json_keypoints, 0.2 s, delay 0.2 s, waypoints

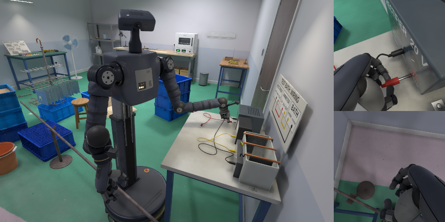R 433 -403 159, 31 55 -78, 7 -83 -56, 11, tips 17 29 106, 17 65 108, 7 43 74, -10 41 66, -21 39 60. L 441 599 32, 39 -1 -92, 37 -91 17, 2, tips 18 -34 106, 18 -58 108, 6 -45 65, -10 -42 58, -21 -41 52. Base. Camera 818 -643 699, -57 69 -44, 76 65 4
{"right": {"points": [395.7, -469.0, 252.1, 431.7, -390.3, 167.6, 434.0, -415.7, 150.5], "thumb": [17.1, 28.8, 106.2], "index": [17.4, 65.5, 107.9], "middle": [6.6, 43.5, 73.8], "ring": [-9.9, 40.5, 66.1], "little": [-21.0, 39.4, 59.7]}, "left": {"points": [394.7, 600.7, 142.8, 445.5, 588.7, 34.1, 437.2, 609.2, 30.3], "thumb": [17.6, -33.8, 106.2], "index": [18.3, -57.9, 107.9], "middle": [6.4, -44.7, 64.9], "ring": [-10.0, -42.2, 57.5], "little": [-21.4, -41.5, 52.1]}, "base": [0.0, 0.0, 0.000]}

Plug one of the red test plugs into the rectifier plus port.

{"right": {"points": [395.8, -469.5, 251.9, 431.6, -390.3, 167.6, 433.9, -415.8, 150.4], "thumb": [17.1, 28.7, 106.2], "index": [17.3, 65.4, 107.9], "middle": [6.6, 43.5, 74.0], "ring": [-10.0, 40.4, 65.9], "little": [-20.7, 39.4, 59.7]}, "left": {"points": [405.7, 604.2, 143.7, 456.2, 593.0, 34.9, 448.5, 612.1, 31.3], "thumb": [17.9, -37.1, 104.7], "index": [19.2, -53.4, 105.7], "middle": [6.4, -44.7, 65.0], "ring": [-10.1, -42.1, 57.4], "little": [-21.0, -41.5, 52.1]}, "base": [0.1, 0.0, 0.000]}
